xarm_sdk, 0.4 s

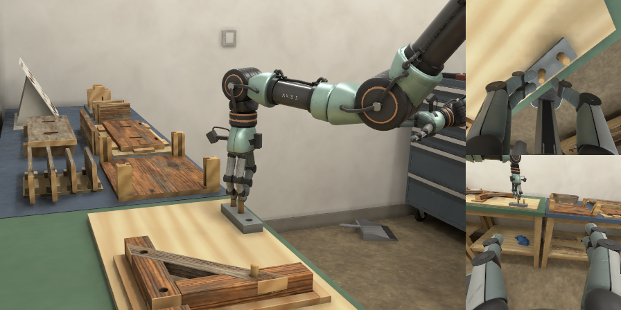R 405 -418 996, 58 80 -16, 81 -56 14, 126, tips 0 -75 146, 12 74 147, -12 74 147. L 573 159 934, 0 0 -100, 13 -99 0, 22, tips 0 20 146, 12 -19 147, -12 -19 147. Base. Camera -32 1158 1304, 52 -82 -24, -84 -54 1
right.set_servo_cartesian([404.7, -417.5, 996.3, 139.0, -78.0, 95.6])
right.set_gripper_position(850)
right.move_thumb(0.0, -74.9, 145.6)
right.move_index(11.5, 73.6, 146.7)
right.move_middle(-11.5, 73.6, 146.7)
left.set_servo_cartesian([572.8, 159.0, 933.7, -179.9, 0.0, 7.7])
left.set_gripper_position(146)
left.move_thumb(0.0, 20.1, 146.1)
left.move_index(11.5, -18.8, 146.9)
left.move_middle(-11.5, -18.6, 146.8)
base.move(0.0, 0.0, 0.0)

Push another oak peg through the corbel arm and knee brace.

right.set_servo_cartesian([404.8, -417.5, 996.3, 138.7, -77.9, 95.9])
left.set_servo_cartesian([573.0, 159.2, 928.2, -180.0, -0.2, 7.7])
left.move_thumb(0.0, 19.6, 146.1)
left.move_index(11.5, -18.7, 146.9)
left.move_middle(-11.5, -18.5, 146.8)
base.move(0.1, -0.1, 0.0)
